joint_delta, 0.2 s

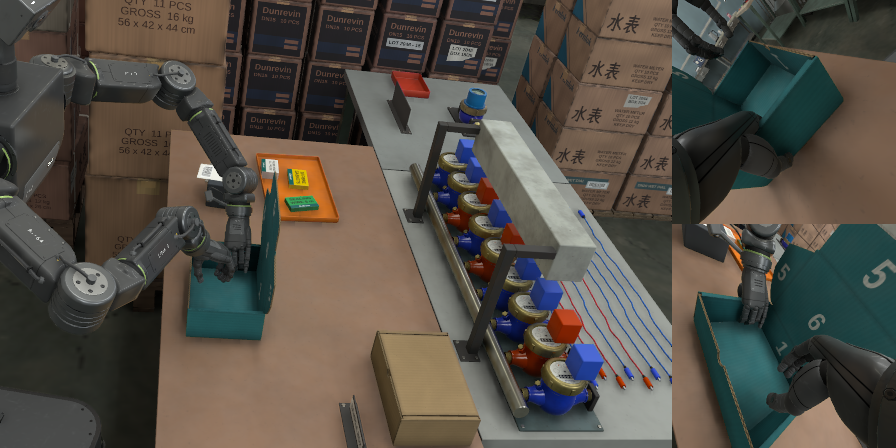R joints 69 34 -85 110 48 -60 42, 492 -9 967, 0 0 -100, 76 65 0, 30, tips 12 18 104, 17 60 105, 4 61 105, -10 61 103, -24 63 92. L joints 79 47 -111 85 113 -37 -66, 519 195 861, 10 12 -99, -8 99 11, 6, tips 13 -40 101, 17 -58 105, 4 -58 104, -10 -57 102, -24 -89 85. Torso joints 790. Base. Camera 652 -1356 2053, 5 83 -55, 98 5 18

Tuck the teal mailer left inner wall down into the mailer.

R499500500499498501500500t500499500i500501501m500500500r500500500l500500500 L486580513513527481425494t501493497i500505498m500501499r500501500l500499499 B500500500
